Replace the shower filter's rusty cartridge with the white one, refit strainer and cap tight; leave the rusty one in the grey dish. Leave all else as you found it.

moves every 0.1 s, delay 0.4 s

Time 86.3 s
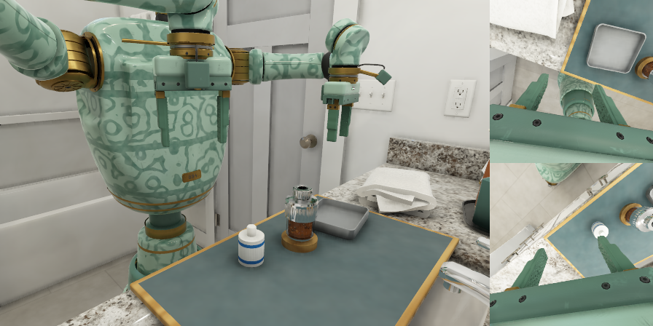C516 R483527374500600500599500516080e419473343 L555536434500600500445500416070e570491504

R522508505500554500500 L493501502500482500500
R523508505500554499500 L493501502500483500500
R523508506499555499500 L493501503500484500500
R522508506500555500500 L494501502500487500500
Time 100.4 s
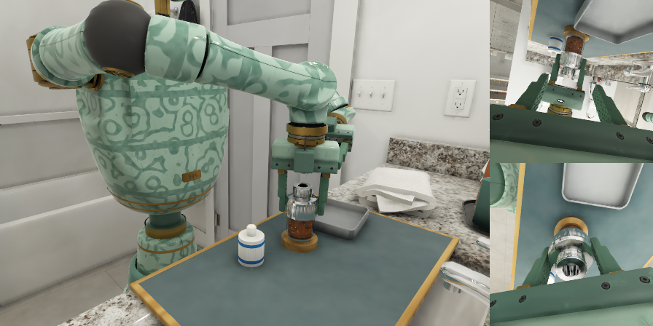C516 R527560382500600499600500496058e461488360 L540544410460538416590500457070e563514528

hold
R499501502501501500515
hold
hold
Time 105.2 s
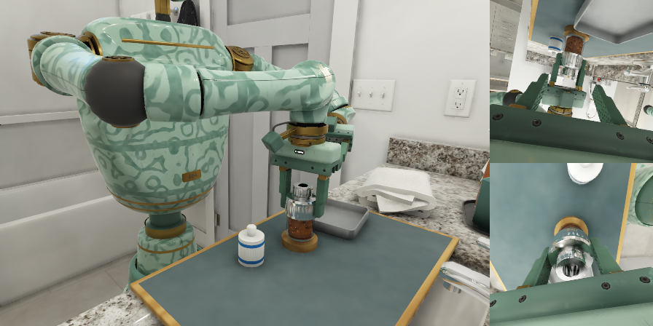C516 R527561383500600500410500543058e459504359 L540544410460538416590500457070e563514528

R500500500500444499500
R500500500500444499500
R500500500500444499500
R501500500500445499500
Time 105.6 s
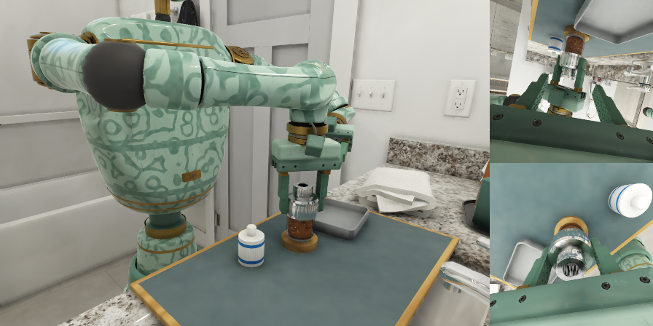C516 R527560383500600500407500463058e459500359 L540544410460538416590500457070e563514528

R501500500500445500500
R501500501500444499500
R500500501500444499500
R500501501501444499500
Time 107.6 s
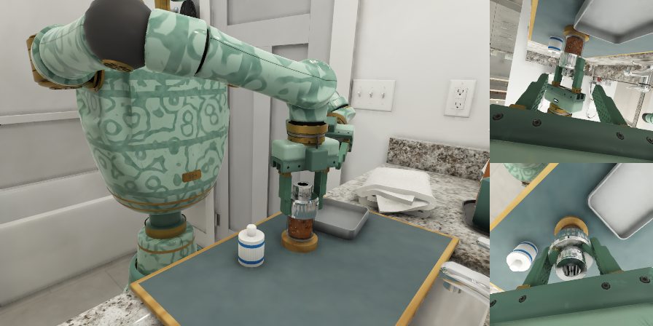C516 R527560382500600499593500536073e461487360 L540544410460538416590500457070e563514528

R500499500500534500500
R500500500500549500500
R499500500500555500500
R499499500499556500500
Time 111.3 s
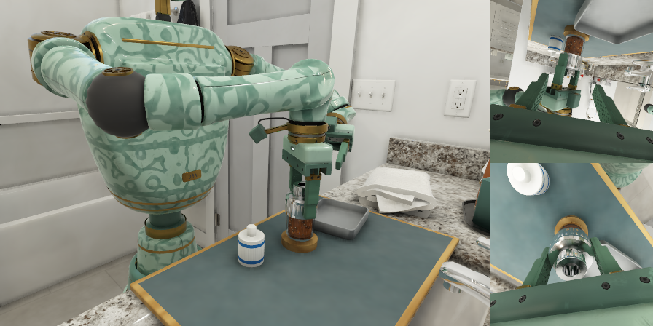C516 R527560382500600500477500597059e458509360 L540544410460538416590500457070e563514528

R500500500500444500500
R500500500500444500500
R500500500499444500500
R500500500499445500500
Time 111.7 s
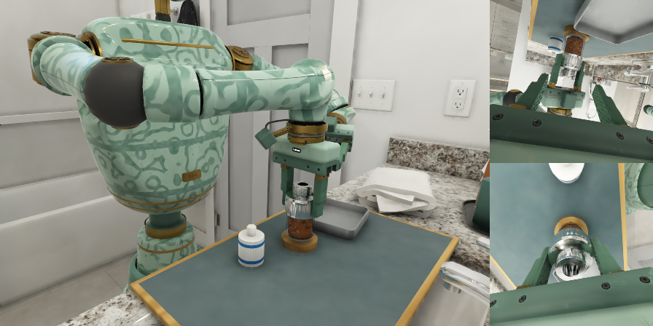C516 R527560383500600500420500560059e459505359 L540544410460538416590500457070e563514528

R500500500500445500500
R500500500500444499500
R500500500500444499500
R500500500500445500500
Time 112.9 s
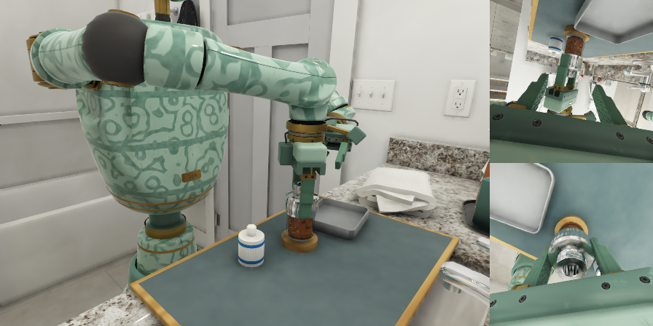C516 R527559382500600500521500402059e460492359 L540544410460538416590500457070e563514528

R500501502501444500500
R500501502501445500500
R500501502501444500500
R499496502501456500500
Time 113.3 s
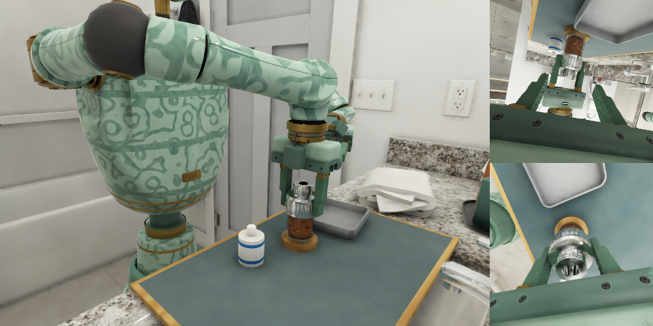C516 R527559382500600499586500449059e460488360 L540544410460538416590500457070e563514528

R499488502501477500500
R499482501
R500481500
R500485500
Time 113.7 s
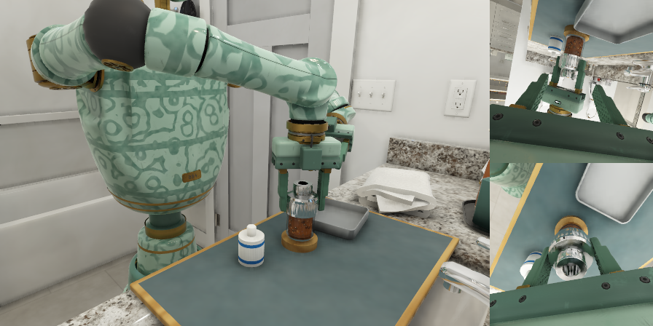C516 R527559382500600499597500525059e461486360 L540544410460538416590500457070e563514528

hold
hold
hold
R500499489500512500500
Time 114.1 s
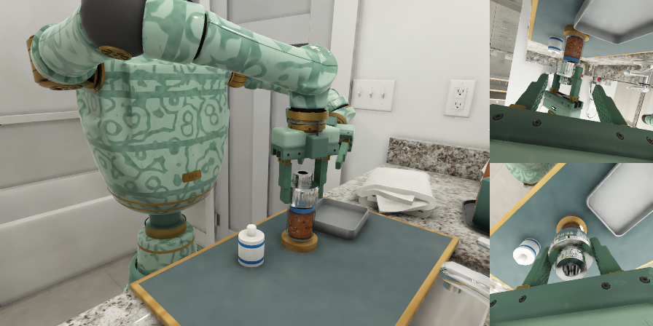C516 R527553382500600500593500536059e460482360 L540544410460538416590500457070e563514528

R502499476500526500500
R503499463500538500500
R504500456499546500500
R505504456499550500500
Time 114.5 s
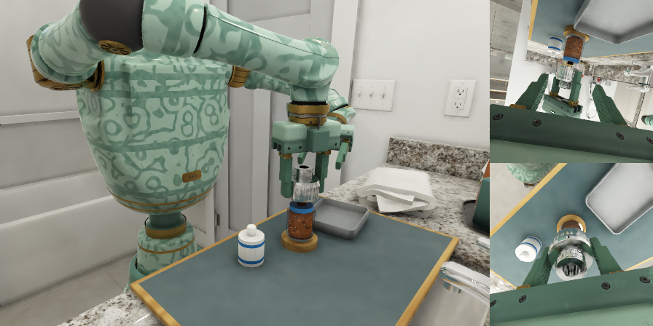C516 R527552382500600500594500535059e459481360 L540544410460538416590500457070e563514528

R504509461499551500500
R503516472500551500500
R502523482499551500500
R501530492499551500500e502526500
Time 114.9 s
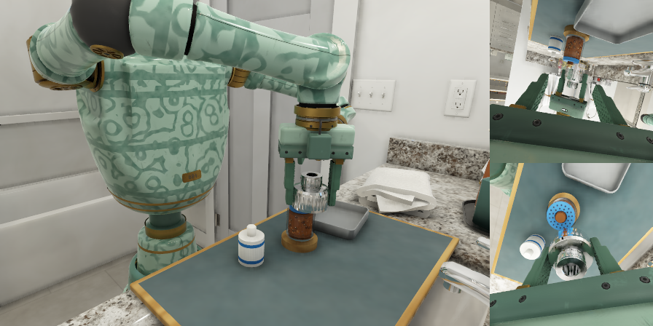C516 R529552366500600500597500477059e458484358 L540544410460538416590500457070e563514528

R500534498499550500500
R499532500500544500500
R500526500500536500500
R500521501500521500500
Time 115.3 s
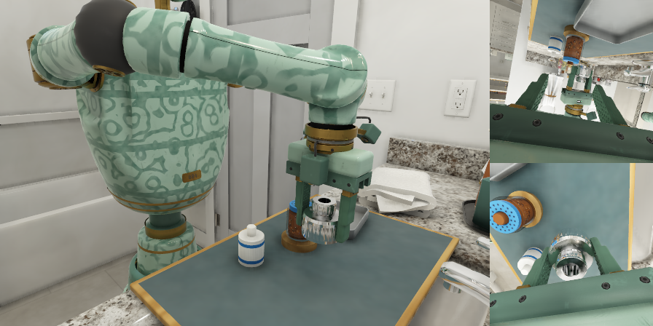C516 R530560355500600500555500417059e459492358 L540544410460538416590500457070e563514528

R499517501499509500500
R499510500
R500503500500500499500
R500500500
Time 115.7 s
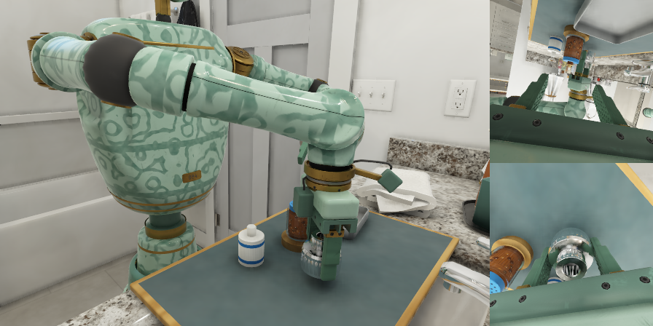C516 R530573355499600500500500400059e460501360 L540544410460538416590500457070e563514528

hold
R500501500500500500514
hold
hold
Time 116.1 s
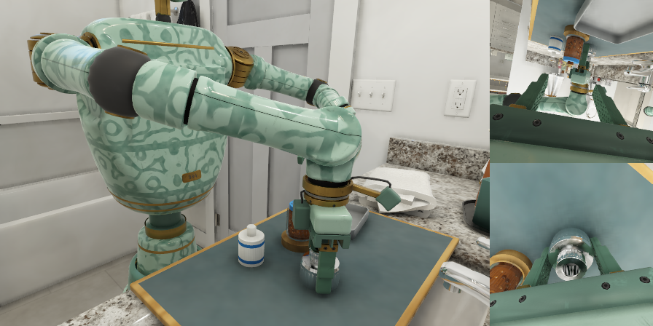C516 R529576355500600500496500400059e460503360 L540544410460538416590500457070e563514528

hold
hold
hold
hold
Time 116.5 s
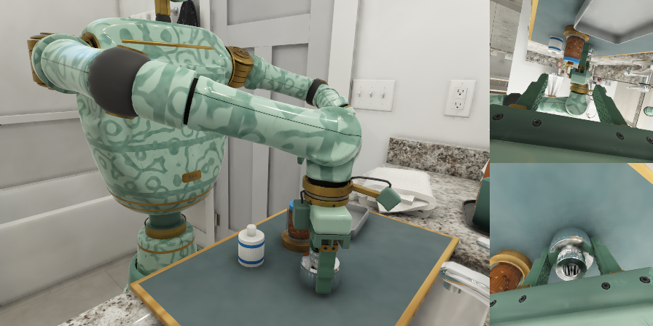C516 R529576355499600500496500400059e460503360 L540544410460538416590500457070e563514528

hold
R499497501500501500500
R499489500500510500500
R500479500500521500500
R500468500500532500500
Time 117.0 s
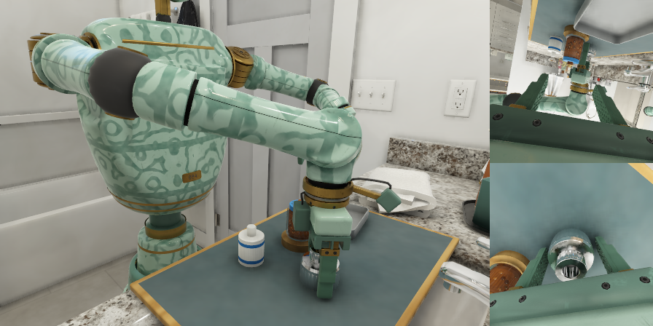C516 R530576355500600500496500400073e460503360 L540544410460538416590500457070e563514528

R499461501500540500500
R499460504500544500500
R499464508500545500500
R498472515500546501500
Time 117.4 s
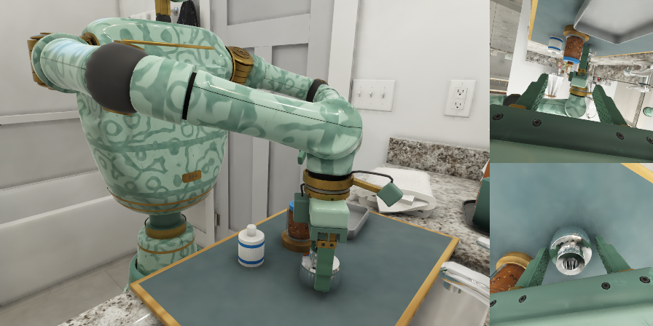C516 R530571355500600500476500403073e459499358 L540544410460538416590500457070e563514528

R497481524500546501500
R496490533500547501500
R496496537500547500500
R496499539500545500500
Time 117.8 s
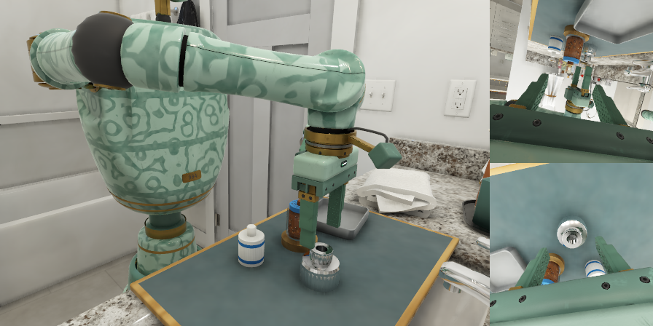C516 R529555357501600500422500437073e457491357 L540544410460538416590500457070e563514528

R496500537500541500500
R496500529500533500500
R497500521500524500500
R498500511501512501500
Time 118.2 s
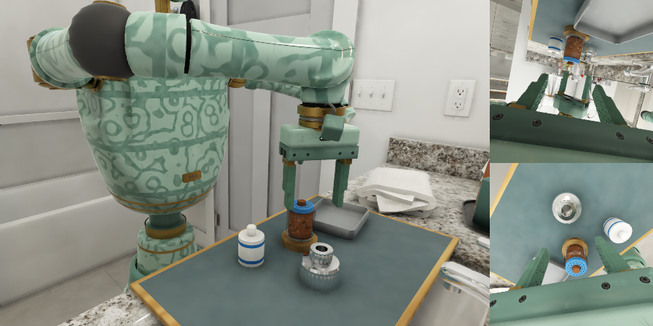C516 R528551369500600500400500491073e457491357 L540544410460538416590500457070e563514528

R499500504501504501500
hold
hold
R500507500500500499486
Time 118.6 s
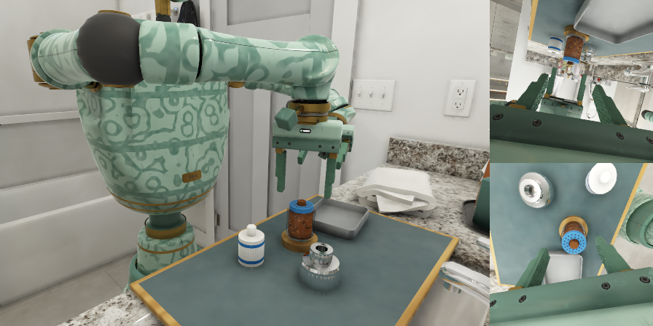C516 R527551382500600499409500541073e459493358 L540544410460538416590500457070e563514528

R500516500
R500519500
R500516500
R499509500
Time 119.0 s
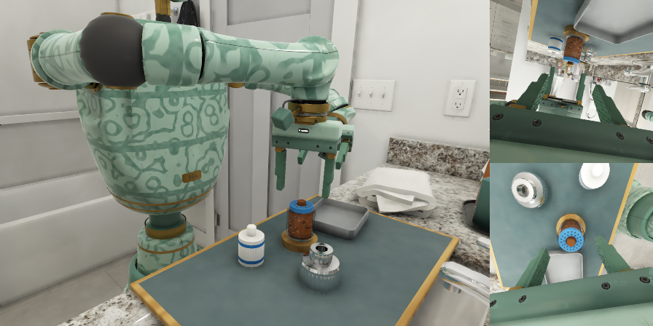C516 R527551383500600500410500543073e459494358 L540544410460538416590500457070e563514528

R499503500
hold
R500500500
R500500500500499500460
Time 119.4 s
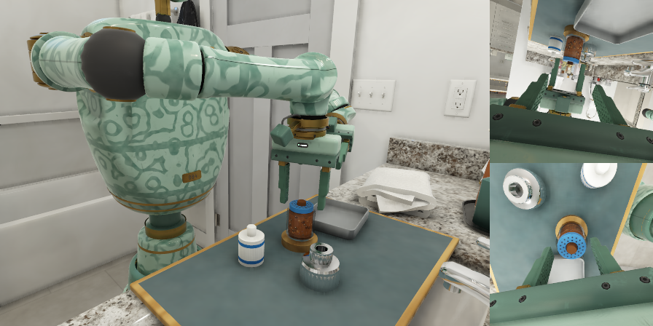C516 R527559382500600500410500543059e459498358 L540544410460538416590500457070e563514528

R500500500500499500460
R499499500500500500460
R499499500500500500490e500504500
R500498500500500500490
R500490501500500500490
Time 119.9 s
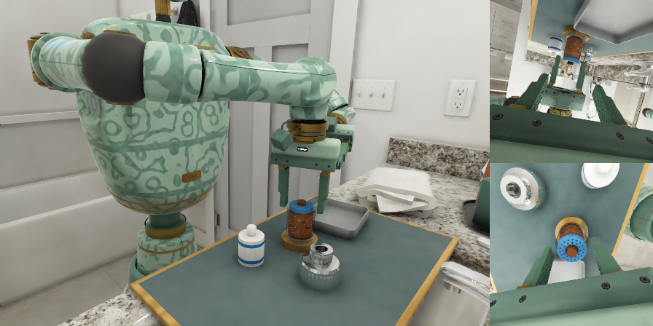C516 R527559382500600500409500542050e459498359 L540544410460538416590500457070e563514528

R499480501
R499472500
R499469500
R500472500
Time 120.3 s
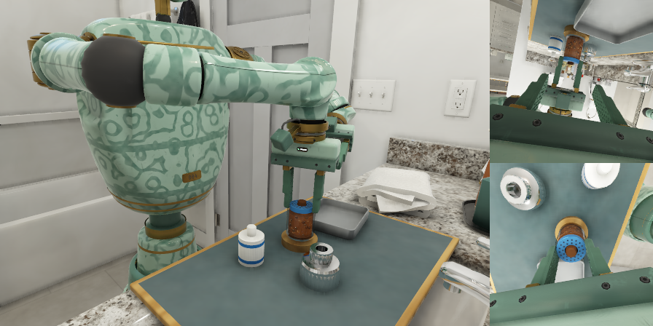C516 R527559382500600500409500542041e459498359 L540544410460538416590500457070e563514528

R500479500
R500488501
hold
hold
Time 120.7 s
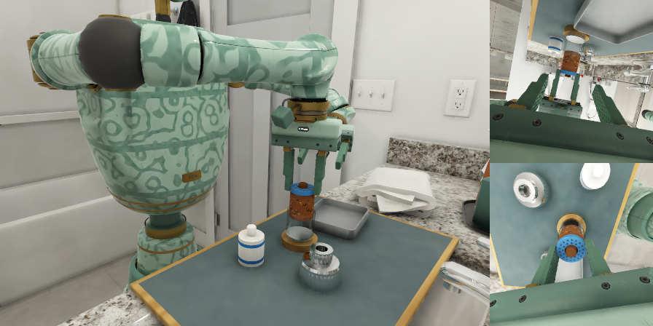C516 R527547382500600500409500542041e459491358 L540544410460538416590500457070e563514528

R499500500
L499499499500500500495
L495499491
L490499481
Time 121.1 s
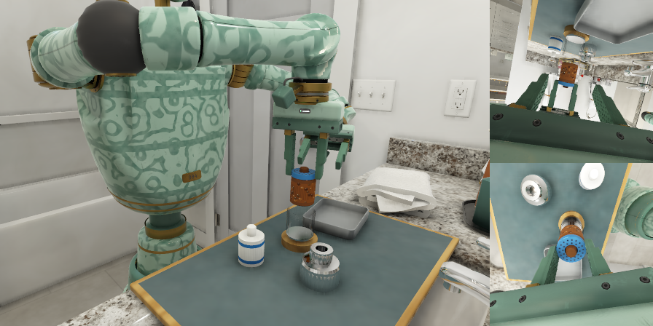C516 R527543382500600500409500542041e459489358 L540544410460538416590500457070e563514528

L485498470
L482498464
L480500462499500500500
L480502463
L483505468
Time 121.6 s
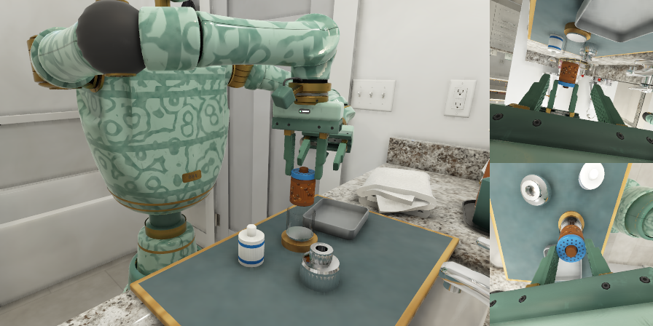C516 R527543382500600500409500542041e459489358 L537544405460538416590500457065e565515520

L487508473e499503470
L490509480
L493506485
L496504493
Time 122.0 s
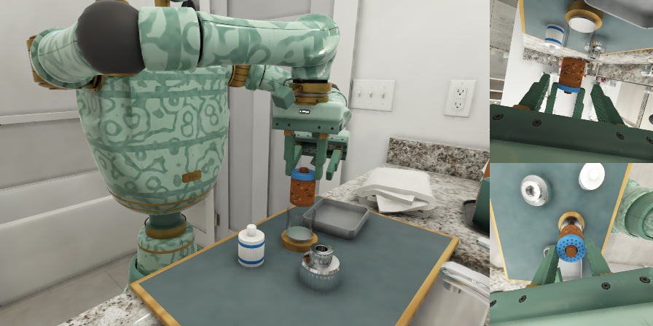C516 R527543382500600500409500542041e459489358 L529544389460537416590500457065e567517504

L499501498
hold
hold
hold
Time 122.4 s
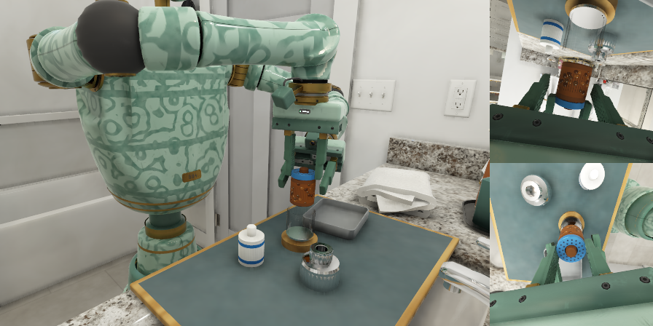C516 R527543382500600500409500542041e459489358 L525548381460537416590500457065e566519496

L499499500500500500460
L499499500500500500460
L500499500500500500460
L500499501500500500490
R500498500 L500499501500500500490
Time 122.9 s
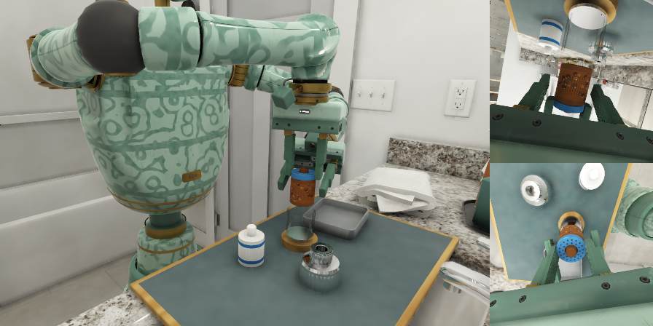C516 R527543382500600500409500542041e459489358 L525548381460537416590500457053e566519496

R500492500 L499499501500500500490
R499486500 L499500500
R500481500
R500478501
R500477501
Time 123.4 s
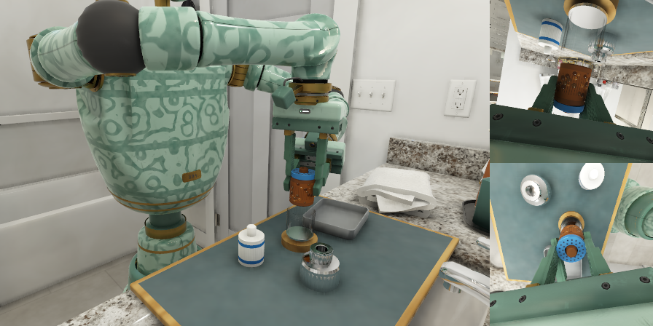C516 R527543382500600500409500542041e459488359 L525547381460537416590500457043e566519496

R499481501
R499491500
hold
hold
